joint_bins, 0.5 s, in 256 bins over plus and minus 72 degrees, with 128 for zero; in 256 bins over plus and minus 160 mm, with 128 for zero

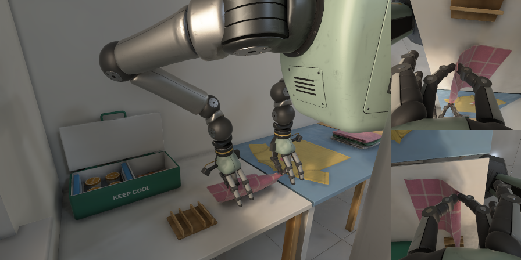R joints 86 10 -123 105 -62 -13 -13, 390 -54 116, 1 -7 -100, -96 -29 1, 0, tips 0 -3 145, 23 78 145, 0 9 148, -23 78 145. L joints 78 51 -124 127 -45 -29 -10, 322 176 115, 5 -19 -98, 96 29 -1, 0, tips 0 8 146, 23 -78 145, 0 -6 148, -23 -78 145. Torso joints 888. Base. Camera -312 401 573, 93 -15 -34, -17 -98 -3

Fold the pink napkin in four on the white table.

128 128 128 128 128 128 128 0 128 128 128 128 128 128 128 128 128 128 128 128 128 128 128 128 128 128 128 0 128 128 128 128 128 128 128 128 128 128 128 128 128 128 128 128
